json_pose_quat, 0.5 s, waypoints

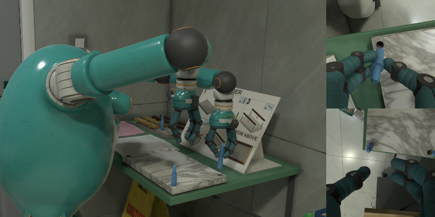R 338 -162 178, 1 0 -100, 87 50 1, 29, tips 0 -24 145, 12 23 146, -12 23 146. L 479 -102 100, 0 0 -100, -99 -13 0, 5, tips 0 11 144, 12 -12 145, -12 -10 145. Base. Camera 22 -1277 507, 21 96 -21, 98 -21 3
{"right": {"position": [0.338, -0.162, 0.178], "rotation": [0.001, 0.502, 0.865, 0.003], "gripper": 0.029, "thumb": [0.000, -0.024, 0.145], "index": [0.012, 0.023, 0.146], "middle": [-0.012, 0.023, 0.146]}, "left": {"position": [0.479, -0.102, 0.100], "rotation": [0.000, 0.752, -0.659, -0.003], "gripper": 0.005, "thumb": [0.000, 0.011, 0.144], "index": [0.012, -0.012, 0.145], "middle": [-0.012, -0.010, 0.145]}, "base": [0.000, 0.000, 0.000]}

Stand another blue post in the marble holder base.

{"right": {"gripper": 0.030}, "left": {"position": [0.479, -0.106, 0.077], "rotation": [-0.003, 0.752, -0.659, 0.006], "gripper": 0.000, "thumb": [0.000, 0.002, 0.140], "index": [0.012, -0.005, 0.143], "middle": [-0.012, -0.004, 0.143]}}
